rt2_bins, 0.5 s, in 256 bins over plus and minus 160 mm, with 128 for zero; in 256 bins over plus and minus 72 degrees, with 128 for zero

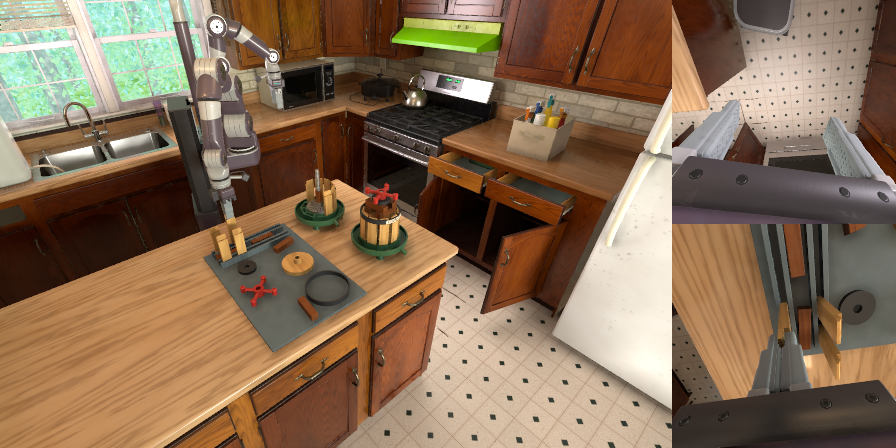R -66 -477 1082, 0 0 -100, 29 -96 0, 5. L 318 186 1272, 1 -1 -100, 1 100 -1, 94. Base. Camera -99 -1649 1777, 30 77 -57, 92 -38 -3

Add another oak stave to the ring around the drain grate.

0 185 150 144 128 128 204 255 128 128 128 128 128 128 0 128 128 128
